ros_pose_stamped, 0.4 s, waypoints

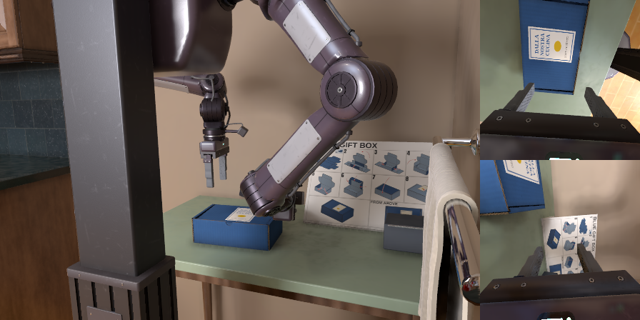R 333 -199 944, 96 7 -26, 26 2 97, 60. L 370 45 969, 1 0 -100, -100 -8 -1, 90. Base. Camera -649 -485 1226, 90 40 -17, 40 -92 -3
right_pose: {position: {x: 0.3326, y: -0.1994, z: 0.9439}, orientation: {x: 0.538, y: 0.583, z: 0.446, w: 0.414}}
right_gripper: {position: 0.0600}
left_pose: {position: {x: 0.3699, y: 0.0452, z: 0.9690}, orientation: {x: -0.734, y: 0.679, z: -0.004, w: 0.001}}
left_gripper: {position: 0.0899}
base: {forward: 0.0000, left: 0.0000, turn_left: 0.000}

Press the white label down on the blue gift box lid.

right_pose: {position: {x: 0.3330, y: -0.1998, z: 0.9436}, orientation: {x: 0.538, y: 0.583, z: 0.446, w: 0.414}}
left_pose: {position: {x: 0.3659, y: 0.0609, z: 0.9824}, orientation: {x: -0.734, y: 0.679, z: 0.000, w: 0.001}}
base: {forward: -0.0002, left: 0.0000, turn_left: 0.000}
